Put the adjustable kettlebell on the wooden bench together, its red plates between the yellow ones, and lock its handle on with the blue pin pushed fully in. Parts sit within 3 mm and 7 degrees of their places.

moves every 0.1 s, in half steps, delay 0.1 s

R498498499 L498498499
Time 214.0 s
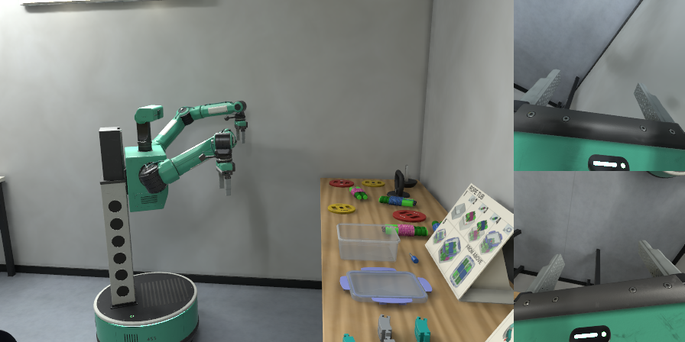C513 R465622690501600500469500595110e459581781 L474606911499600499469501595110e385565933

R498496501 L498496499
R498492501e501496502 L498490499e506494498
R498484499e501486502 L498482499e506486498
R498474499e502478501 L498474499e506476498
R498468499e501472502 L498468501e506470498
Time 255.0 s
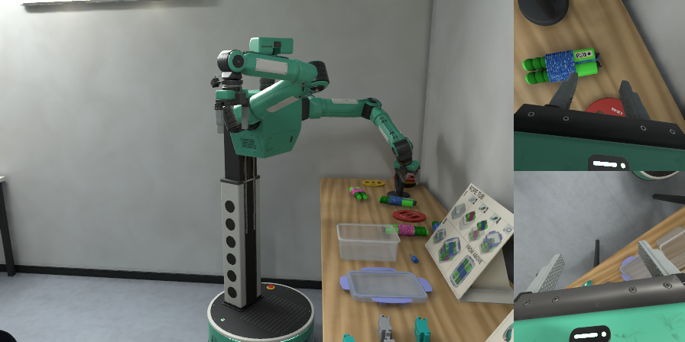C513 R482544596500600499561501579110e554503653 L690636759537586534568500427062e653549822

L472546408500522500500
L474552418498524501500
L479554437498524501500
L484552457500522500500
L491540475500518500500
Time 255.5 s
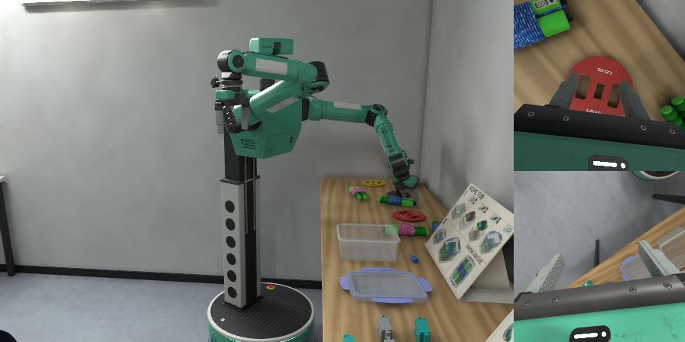C513 R482544596500600499561500579110e554503653 L683650736543587526551500414062e654556802

L497528488498512499500
L497514497498508499500
L498504501
L499498502500500500500
hold
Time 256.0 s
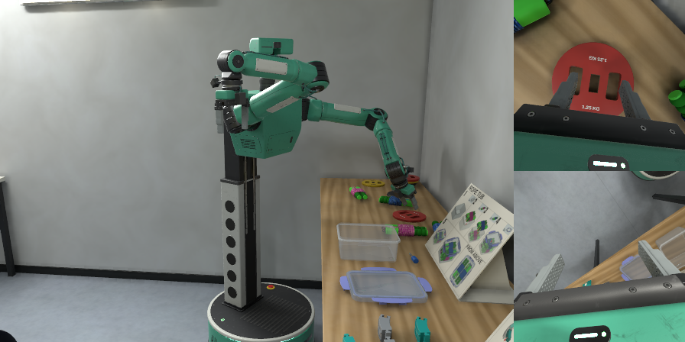C513 R482544596500600499561500579110e553503653 L682657732546587520542499409062e654560799

L498500501
L497516505
L496532509501498502500
L496542507e495520483
L497542503
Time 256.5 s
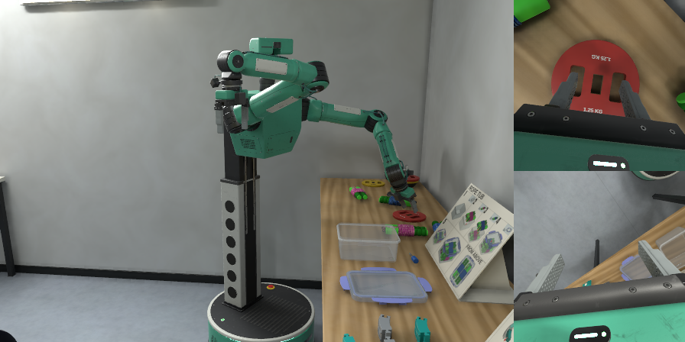C513 R482544596500600499561500579110e553503653 L682662733545587522543500410062e653562799

L499532502
L498522501
L498510501
hold
L499498502
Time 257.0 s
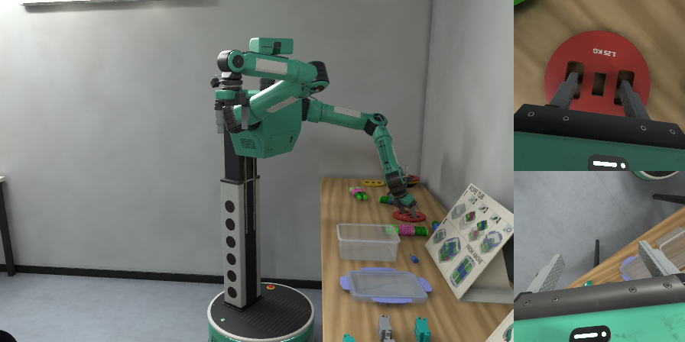C513 R482544596500600499561500579110e553503653 L682669733545587522543500410062e652566796

L499498502500500500472
hold
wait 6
L501500502
hold
hold
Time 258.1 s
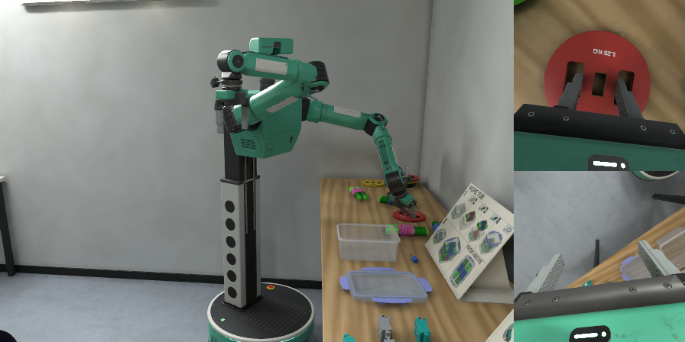C513 R482544596500600499561500579110e553503653 L682669733544587522543500410048e652566796

hold
L501480504
L502458508
L505426511
L501398520
L505390536499494498500e508444545
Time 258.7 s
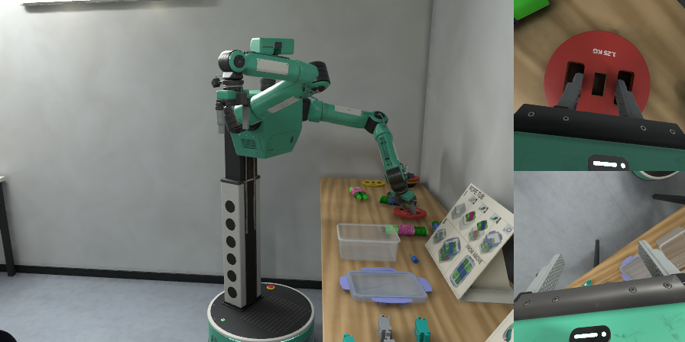C513 R483544596500600499561501579110e553503653 L683663735544587522543501410048e653562800

L513396550499486498500e504448553
L519410565499482498500e499454560
L522420577501480498500e495462561
L525430587501480498500e491472567
L526436590499482498500e486472574
